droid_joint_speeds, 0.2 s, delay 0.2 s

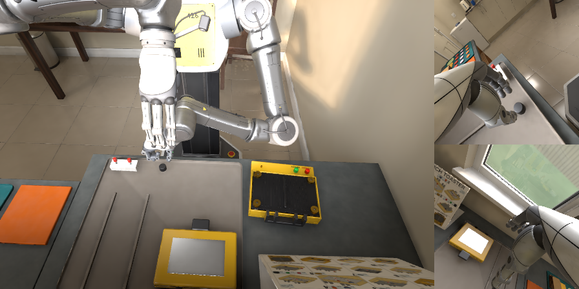R joints 107 39 -67 98 -104 94 -100, 561 36 443, 0 0 -100, 100 0 0, 104, tips 9 -10 133, 25 112 135, 7 113 135, -11 113 131. L joints 37 23 -61 127 53 -77 -7, 390 -81 78, -1 1 -100, 13 99 1, 38, tips 14 -24 134, 26 -78 135, 7 -78 136, -11 -44 71. Torso joints 723. Base. Camera 949 150 836, -64 -3 -77, -4 100 0

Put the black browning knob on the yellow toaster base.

[0.00, 0.00, 0.00, 0.00, 0.00, 0.00, 0.00, 0.00, 0.000, 0.000, 0.000, 0.000, 0.000, 0.000, 0.000, 0.000, 0.000, 0.000, 0.000, 0.000, 0.00, -0.01, -0.01, 0.00, -0.01, 0.00, 0.00, 0.64, 0.000, 0.000, 0.000, 0.000, 0.000, 0.000, 0.000, 0.000, 0.000, 0.000, 0.000, 0.000, 0.000, 0.000, 0.000, 0.00]
